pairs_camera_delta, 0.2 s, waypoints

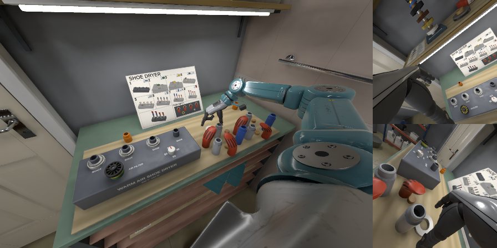R 135 0 672, 0 78 62, -100 0 -1, 62, tips 15 -8 124, 15 95 126, 6 44 75. L -157 -175 124, 0 77 64, 67 48 -57, 96, tips 15 12 123, 21 -106 124, 4 -106 125. Base. Camera 493, 0 -77 -64

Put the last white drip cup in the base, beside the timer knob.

R: position x=+0 y=+3 z=+4 rotation rx=-4.8 ry=+2.3 rz=+1.9 grip=-12 thumb thumb_x=+0 thumb_y=+11 thumb_z=-1 index index_x=+0 index_y=-5 index_z=-1 middle middle_x=+0 middle_y=+0 middle_z=+0 | L: position x=+0 y=+0 z=+0
